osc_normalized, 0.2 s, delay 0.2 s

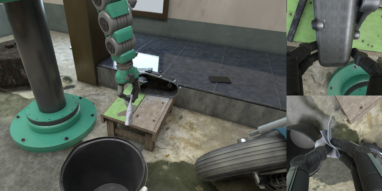R 607 -184 450, 12 9 -99, 65 75 15, 0, tips 0 -11 144, 12 1 145, -12 -1 146. L 428 271 325, 18 -6 -98, 3 -100 7, 54, tips 0 39 145, 12 -34 146, -12 -32 147. Camera 826 -808 903, -22 80 -55, 96 28 3

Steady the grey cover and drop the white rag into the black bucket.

[-0.018, -0.294, -0.033, -0.026, 0.053, -0.121, 1.00, 0.000, 0.000, 0.000, 0.000, 0.000, 0.000, 0.000, 0.000, 0.000, 0.000, -0.002, 0.000, 0.000, 0.000, 0.000, 0.36, 0.000, 0.000, 0.000, 0.000, 0.000, 0.000, 0.000, 0.000, 0.000]
